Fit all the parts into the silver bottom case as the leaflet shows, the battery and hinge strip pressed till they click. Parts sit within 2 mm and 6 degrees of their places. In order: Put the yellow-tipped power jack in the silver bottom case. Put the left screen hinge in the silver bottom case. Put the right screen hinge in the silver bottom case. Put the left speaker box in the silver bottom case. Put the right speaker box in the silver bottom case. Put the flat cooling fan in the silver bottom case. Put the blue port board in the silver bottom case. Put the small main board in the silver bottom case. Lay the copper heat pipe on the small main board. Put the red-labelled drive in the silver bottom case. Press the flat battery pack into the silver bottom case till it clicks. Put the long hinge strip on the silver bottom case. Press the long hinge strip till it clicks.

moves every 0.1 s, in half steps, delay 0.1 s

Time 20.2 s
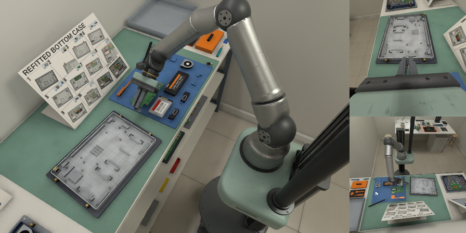C554 R459699399458559430414500551006e543602412

R420496432500502502500
R420500432500502502500
R422500433500504500500
R422500433
R422502433
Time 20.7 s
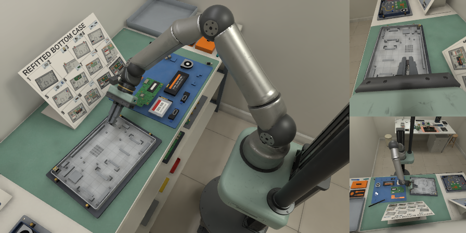C554 R437699380457559431415500553006e530607406

R422504433500504502500
R422506433
R422508433
R422512433502504500500
R423514435
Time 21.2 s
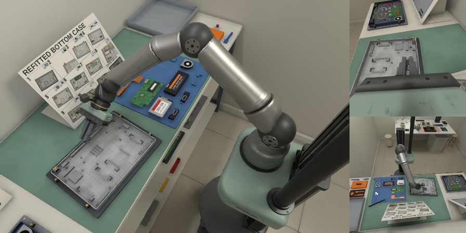C554 R413701359455559433417499555006e516616396

R423520437
R429526440500502502500
R449532455500504502500
R470532475
R485526492
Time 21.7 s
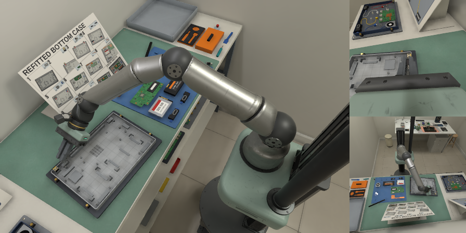C554 R399708347454558433417499556006e504628387

R494516499
R500506502
R502502500
R502502500
hold
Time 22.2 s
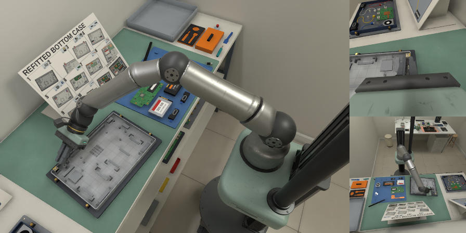C554 R398711347453558433418499557006e503630387

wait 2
R500504500500500498500
R498508500
R498510500498500498500
R500510500
R500508500500500500500
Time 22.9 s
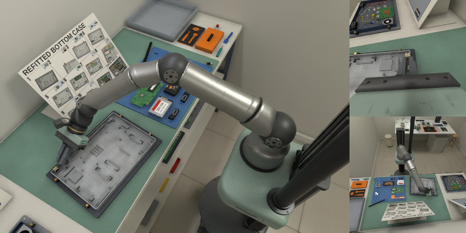C554 R398712347454559433418500557006e502632387

R500506500
R500504500
hold
hold
R500502500500500500510
R500500500500500500506
